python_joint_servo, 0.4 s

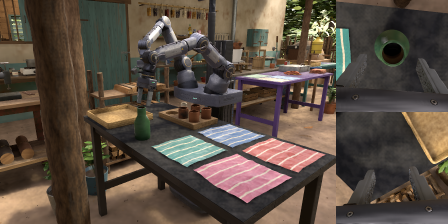R joints -2 19 10 107 -26 62 -35, 419 -189 242, 0 0 -100, 87 -50 0, 51. L joints -1 59 -3 44 -19 65 4, 708 235 191, 23 0 -97, 0 -100 0, 76. Torso joints 540. Base. Camera 1348 1259 480, -59 -76 -27, -79 62 -1
right.servo_j([-0.040, 0.325, 0.170, 1.860, -0.453, 1.081, -0.605])
right.gripper.move(0.051)
left.servo_j([-0.019, 1.032, -0.047, 0.761, -0.332, 1.127, 0.066])
left.gripper.move(0.076)
torso.move(0.540)
base.move(0.000, 0.000, 0.000)

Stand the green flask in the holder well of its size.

left.servo_j([-0.002, 1.098, -0.048, 0.728, -0.330, 1.092, 0.061])
left.gripper.move(0.073)
